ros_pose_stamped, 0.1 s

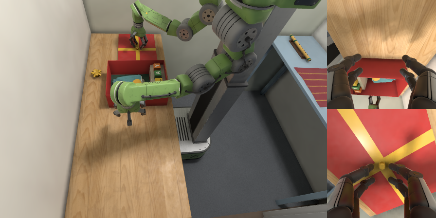R 368 -367 44, 0 0 -100, 86 -50 0, 31, tips 18 -24 147, 18 24 147, -18 24 147, -18 -24 147. L 429 228 154, -3 -32 -95, 100 0 -3, 93, tips 18 55 147, 18 -54 147, -18 -54 147, -18 55 147. Base. Camera 399 689 894, -14 -52 -84, -99 11 10
right_pose: {position: {x: 0.3680, y: -0.3671, z: 0.0436}, orientation: {x: -0.867, y: -0.498, z: -0.001, w: 0.000}}
right_gripper: {position: 0.0313}
right_thumb: {thumb_x: 0.0184, thumb_y: -0.0235, thumb_z: 0.1469}
right_index: {index_x: 0.0184, index_y: 0.0238, index_z: 0.1468}
right_middle: {middle_x: -0.0184, middle_y: 0.0236, middle_z: 0.1468}
right_ring: {ring_x: -0.0184, ring_y: -0.0240, ring_z: 0.1466}
left_pose: {position: {x: 0.4288, y: 0.2277, z: 0.1537}, orientation: {x: 0.698, y: 0.698, z: -0.125, w: 0.102}}
left_gripper: {position: 0.0933}
left_thumb: {thumb_x: 0.0184, thumb_y: 0.0549, thumb_z: 0.1466}
left_index: {index_x: 0.0184, index_y: -0.0544, index_z: 0.1471}
left_middle: {middle_x: -0.0184, middle_y: -0.0544, middle_z: 0.1466}
left_ring: {ring_x: -0.0184, ring_y: 0.0546, ring_z: 0.1469}
base: {forward: 0.0000, left: 0.0000, turn_left: 0.000}

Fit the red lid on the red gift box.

right_pose: {position: {x: 0.3679, y: -0.3669, z: 0.0410}, orientation: {x: -0.867, y: -0.498, z: -0.001, w: 0.000}}
right_gripper: {position: 0.0308}
right_thumb: {thumb_x: 0.0184, thumb_y: -0.0235, thumb_z: 0.1470}
right_index: {index_x: 0.0184, index_y: 0.0235, index_z: 0.1470}
right_middle: {middle_x: -0.0184, middle_y: 0.0226, middle_z: 0.1468}
right_ring: {ring_x: -0.0184, ring_y: -0.0236, ring_z: 0.1470}
left_pose: {position: {x: 0.4302, y: 0.2698, z: 0.1463}, orientation: {x: 0.696, y: 0.695, z: -0.135, w: 0.121}}
left_gripper: {position: 0.1017}
left_thumb: {thumb_x: 0.0184, thumb_y: 0.0609, thumb_z: 0.1466}
left_index: {index_x: 0.0184, index_y: -0.0614, index_z: 0.1471}
left_middle: {middle_x: -0.0184, middle_y: -0.0614, middle_z: 0.1466}
left_ring: {ring_x: -0.0184, ring_y: 0.0606, ring_z: 0.1469}
base: {forward: -0.0001, left: 0.0002, turn_left: 0.000}
